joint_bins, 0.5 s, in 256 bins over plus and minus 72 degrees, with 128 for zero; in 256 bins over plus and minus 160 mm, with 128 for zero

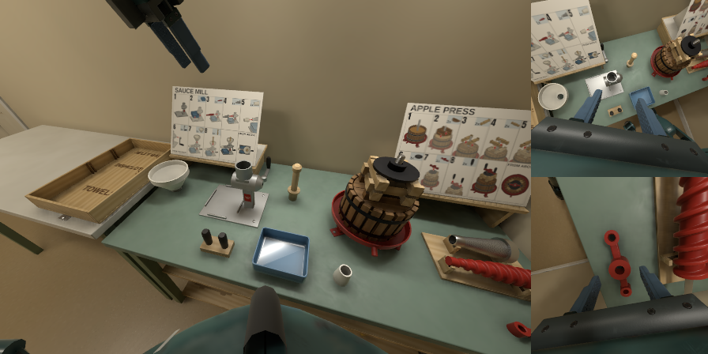R joints 96 112 -116 84 -90 69 -102, 193 -667 66, 0 0 -100, 97 -26 0, 68. L joints 117 37 -73 83 -74 95 9, 502 136 522, 35 -35 -87, -71 -70 0, 60. Torso joints 367. Base. Head 0 40. Camera 115 0 565, 77 0 -64, 0 -100 0

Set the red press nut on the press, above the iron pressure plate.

128 126 123 126 130 123 127 159 128 128 128 128 128 128 128 140 128 128 128 128 128 128
